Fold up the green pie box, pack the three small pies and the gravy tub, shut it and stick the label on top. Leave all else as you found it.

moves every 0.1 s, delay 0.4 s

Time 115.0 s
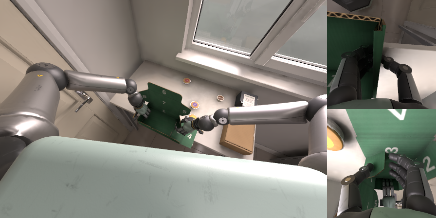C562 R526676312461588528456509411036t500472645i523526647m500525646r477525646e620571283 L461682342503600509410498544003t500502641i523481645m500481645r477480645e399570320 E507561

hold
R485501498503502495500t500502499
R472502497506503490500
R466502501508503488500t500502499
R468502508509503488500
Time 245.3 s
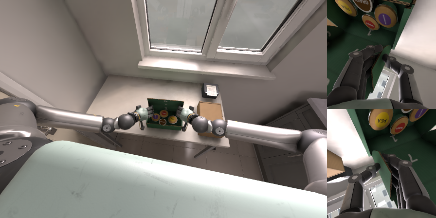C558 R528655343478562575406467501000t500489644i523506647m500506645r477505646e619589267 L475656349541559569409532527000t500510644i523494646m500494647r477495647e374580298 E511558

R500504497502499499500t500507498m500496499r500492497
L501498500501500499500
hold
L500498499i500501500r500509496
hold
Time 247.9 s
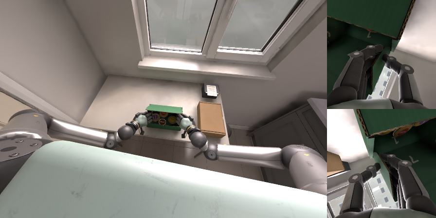C558 R528661338479546586405470492000t500490644i523504647m500507646r477508648e615602259 L474662345544546577411529534000t500510645i523494646m500494647r477495647e378590294 E511558

Rt500498500i500503500m500503500r500502499
Rt500494500i500508500m500506500r500507499
Rt500488500i500513500m500510500r500511499
Rt500484500i500514500m500512500r500512499
Rt500486500i500514500m500513500r500511499
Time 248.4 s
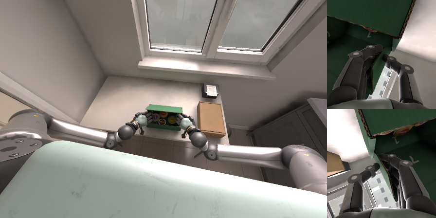C558 R529661338479546586405471492003t500487644i523506647m500508646r477510648e615602259 L474662346544546577411529534000t500510645i523494646m500494647r477496647e378590294 E511558

Rt500488500i500513500m500513500r500511500
Rt500489500i500513500m500512500r500511500
Rt500490500i500511500m500511500r500510500
Rt500494500r500507500
Rt500498500
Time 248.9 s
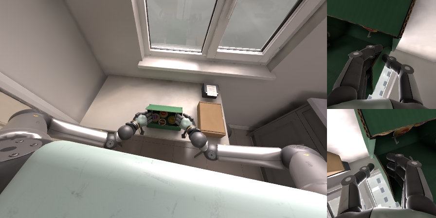C558 R528661338478546586405471492033t500472644i523522647m500523646r477524646e615602259 L474662345544546577411529534000t500510644i523494646m500494647r477496647e378590294 E511558

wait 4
R500499498
R498498489500499499500
R496495477500499498500
R496491471500499498500
R496488470
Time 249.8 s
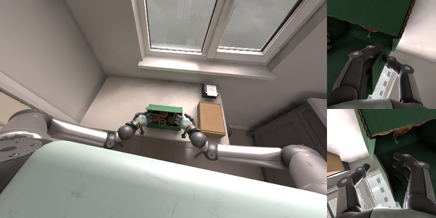C558 R528661338478546586405471492055t500463644i523535647m500535646r477535646e615602259 L474662345544546577411529534000t500510644i523494646m500494647r477496647e378590294 E511558

R498487469501500499500e499507490
R502486469
R513489472500500499500
R525492476 Lt500492497i500501500m500509496r500510495
R529489485498495496500
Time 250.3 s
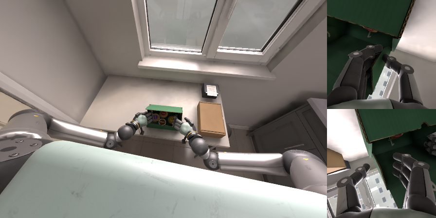C558 R527658328478547586404473490055t500463644i523535647m500535646r477535646e615605254 L474662345544546577411529534000t500510644i523494646m500494647r477496647e378590294 E511558

R527483495494490493500
R519480504492488491500
R508481507492488491500e525445507
R502481508493487491500e517448513
R500481509493487491500e512447518
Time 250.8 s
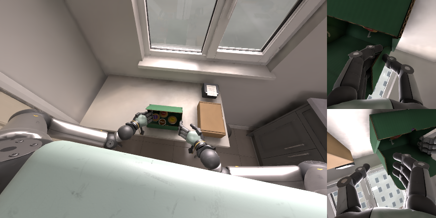C558 R535652315477549584404476488055t500463644i523535647m500535646r477535646e623599245 L474662346544546577411529534000t500510644i523493646m500494647r477496647e378590295 E511558

R501481509492488490500e505450524
R503481509491488490500e499454527
R504480510491487489500e493455531
R504475513489484487500e488451537
R503472516487481485500
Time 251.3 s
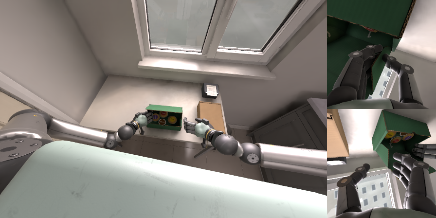C558 R539642318469563571406488469055t500463644i523535647m500535646r477535646e635571248 L474662345544546577411529534000t500510645i523493646m500494647r477496647e378590294 E511558

R502471516487481484500
R498472516488481484500
R492475517488480484500
R485479518489479484500
R476485518490478485500
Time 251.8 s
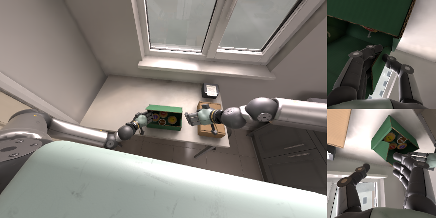C558 R541631323467581548417500444055t500463644i523535647m500535646r477535646e632547264 L474662345544546577411529534000t500510644i523493646m500494647r477496647e378590294 E511558

R468490517492478486500e439475543
R463494518493478486500e433479540
R460498517493478487500e428484535
R459502516493479489500
R461506513495483491500
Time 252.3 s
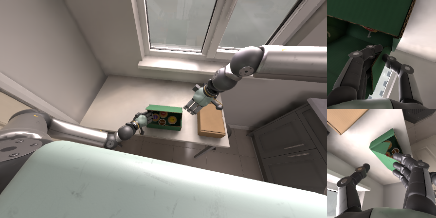C558 R536620332480596519445505417055t500463644i523535647m500535646r477535646e613528285 L474662345544546577411529534000t500510644i523493646m500494647r477496647e378590294 E511558

R466510508498490494500
R472513504499495497500
R476516503
R480515502
R489508500
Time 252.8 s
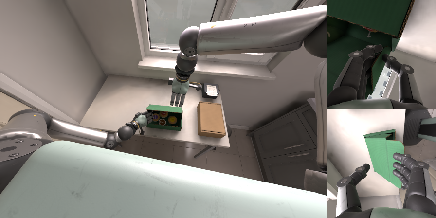C558 R516619342498600501481500402055t500463644i523535647m500535646r477535646e577521303 L474662345544546577411529534000t500510644i523493646m500494647r477496647e378590294 E511558

hold
hold
hold
hold
hold
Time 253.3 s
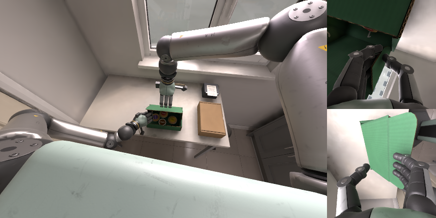C558 R504627344501600499486499401055t500463644i523535647m500535646r477535646e562526307 L474662345544546577411529534000t500510644i523494646m500494647r477495647e378590294 E511558

R498504497 Lt500494498r500509496
R496508495501499500500 Lt500497499m500504499r500504498
R497506495 Lt500501500i500499500m500499500r500499500
hold
Lt500501500i500499500
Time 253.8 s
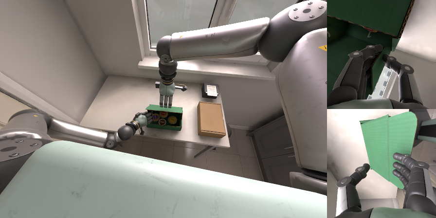C558 R504626344500600500485500401055t500463644i523535647m500535646r477535646e562526307 L474662345544546577411529534000t500510644i523494646m500494647r477495647e378590294 E511558

L501499497t500501500i500498500m500499500r500500499
L500494487500500501500t500502500i500497500m500498500r500498500
L498489476500501501500t500506499i500494500m500493499r500493499
L496486470500501501500t500511499i500491500m500489499r500487499
L496485470501501501500t500515499i500488500m500488499r500486499
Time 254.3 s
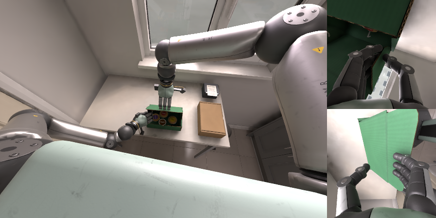C558 R503629343500600501486501401055t500463644i523535647m500535646r477535646e562528308 L474662345544546577411529534001t500511645i523493646m500492647r477493647e378590294 E511558

L494486469501501502500t500518499i500487500m500488500r500487500
Ri500501500 L491487471t500515500i500487501m500488501r500488501
L483489477i500488500m500488500r500488500
L474492482501501500500t500508501i500488500m500488500r500488500e481477487
L470498488502507499500t500509501i500488500m500488500r500488500
